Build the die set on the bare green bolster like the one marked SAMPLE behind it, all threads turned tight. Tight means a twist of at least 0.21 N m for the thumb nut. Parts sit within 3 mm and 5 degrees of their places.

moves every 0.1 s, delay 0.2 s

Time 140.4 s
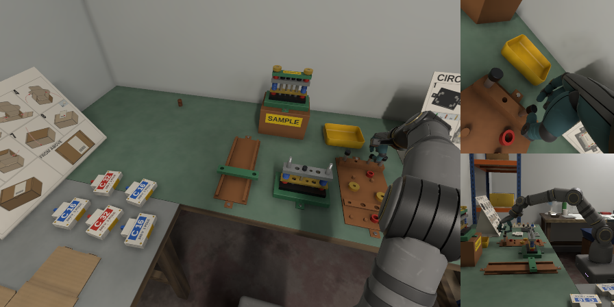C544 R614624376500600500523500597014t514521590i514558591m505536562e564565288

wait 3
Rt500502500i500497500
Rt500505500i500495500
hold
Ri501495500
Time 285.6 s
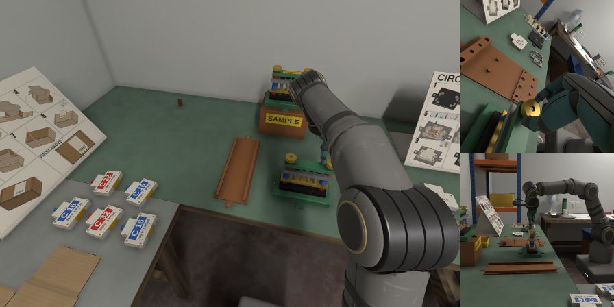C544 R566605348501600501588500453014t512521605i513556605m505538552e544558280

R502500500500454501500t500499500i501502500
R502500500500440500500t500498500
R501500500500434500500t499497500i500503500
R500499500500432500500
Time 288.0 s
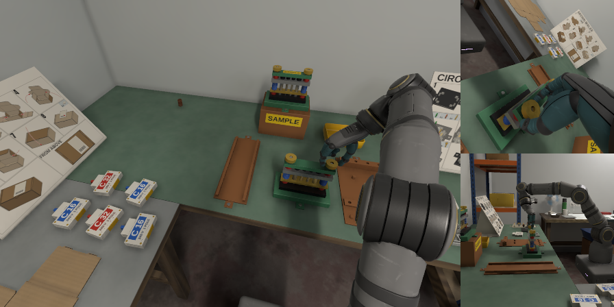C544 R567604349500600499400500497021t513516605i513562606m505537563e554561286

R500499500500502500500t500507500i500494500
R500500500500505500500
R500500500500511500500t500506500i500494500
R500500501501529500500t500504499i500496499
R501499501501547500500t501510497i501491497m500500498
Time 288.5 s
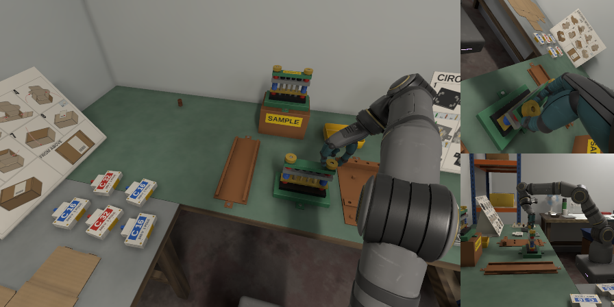C544 R567604349500600499400500499015t513520605i513558606m505537563e553561286

R501500500500561500500t502516495i502486495m500500497
R502500500500566500500t502517495i502485495
R502500500500567500500i501486496m500500497
R502500499500567500500m500500497
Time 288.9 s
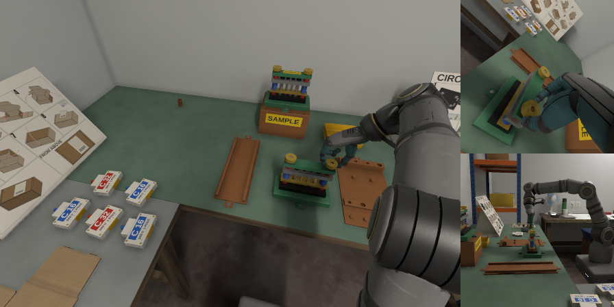C544 R567604350500600500410500544014t512521605i514557605m505537561e551555275

R501500499500565500500
R501499500501563500500t502515496i502485496m500500497
R501499500502562499500
R501499500502561499500
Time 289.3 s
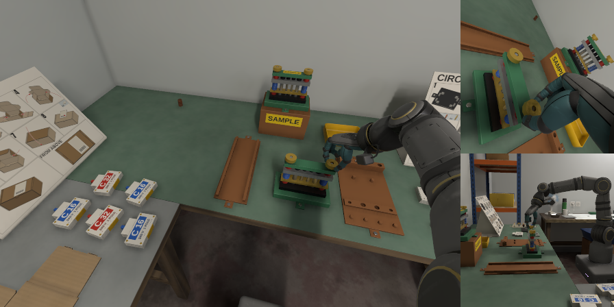C544 R567604349500600498468502595012t512523604i513558605m505537558e550550254

R501499500501563499500t502513496m500500498
R501499501500565499500
R501499501500567499500
R502499500500568498500m500501498
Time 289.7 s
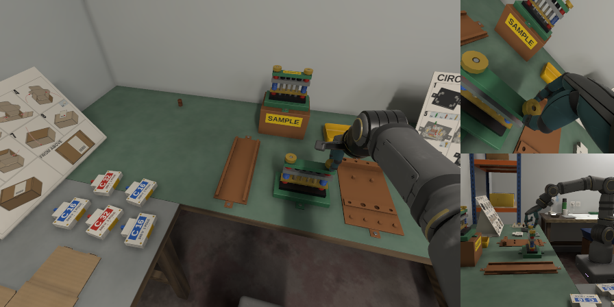C544 R567604349499600499538501592012t512523604i513558605m505537555e549549247

R502499500500569498500
R501499500500569498500
R501499500500569499500
R501500500500568499500
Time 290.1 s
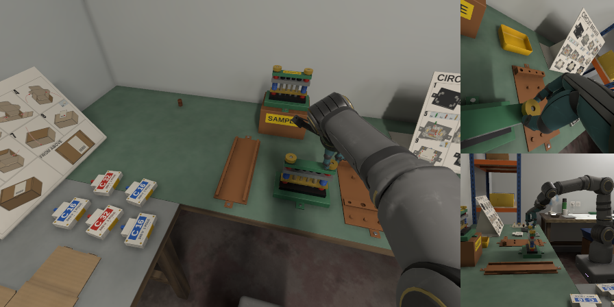C544 R567604349499600500592501538013t513522604i513557605m505538553e546550258

R501500499500554500500
R500500499500532500500
hold
hold
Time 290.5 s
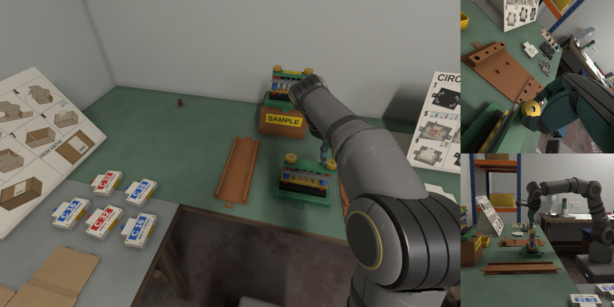C544 R567604349500600501593500463014t513521604i513557605m505538553e545556277

R501499500499501500500
hold
hold
hold
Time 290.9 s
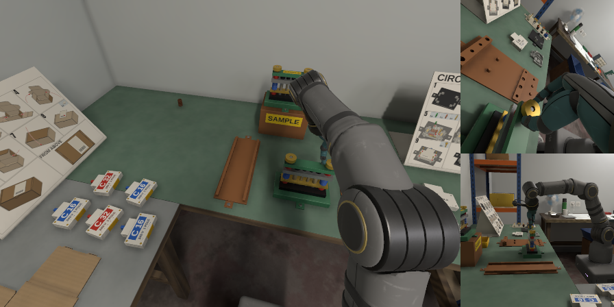C544 R567604349500600500588500452014t513521604i513557605m505538553e545557280

R501499499500497500500t501511497i501490497
R501499500500491500500t500503499i500497499
R501499500501472500500t500499500i500501500
R501499500501453501500t500499500i500502500
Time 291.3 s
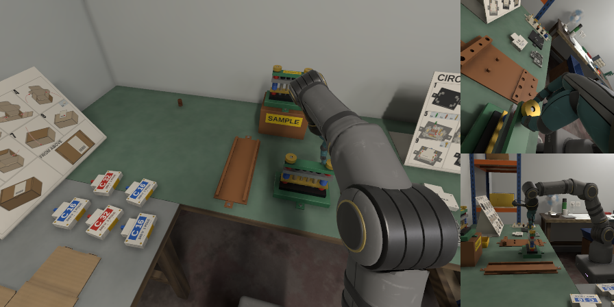C544 R567604349500600500589500454014t513521604i513556605m505538553e545557281

R501499499500439500500t500498500i501502500
R501500499500434500500t499498500i500502500
R501500500500433500500t499497500i500503500
R501500500500433500500
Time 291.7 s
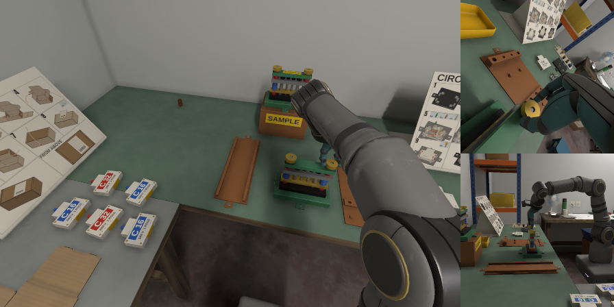C544 R567604349500600500600500506018t514518604i513559605m505538553e546552269

R501499501501433500500t500499500m500499504
R501499501501434500500m500498506
R501498501501436500500m500499507
R501498502501439500500m500500505e513500493
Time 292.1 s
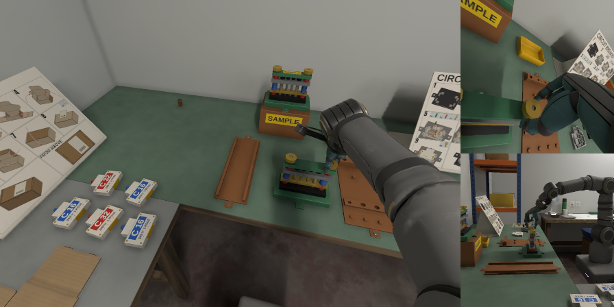C544 R567604349499600499566501575021t513516604i513562605m505537554e547549251

R501499502501439500500m500500504
R501500502501438500500
R501499502501435500500
R500498502502433501500
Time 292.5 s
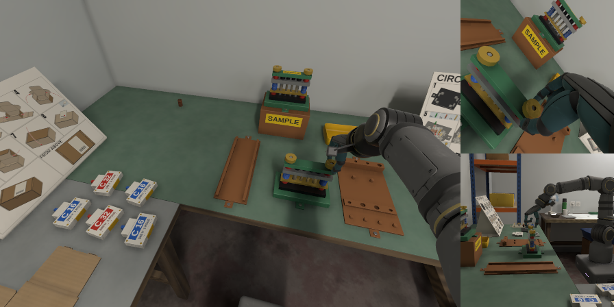C544 R567604349500600498500502600020t513516604i513562605m505536561e550549248

R499498503502431501500
R499498502502431501500
R499500502501431501500
R499500500500431501500
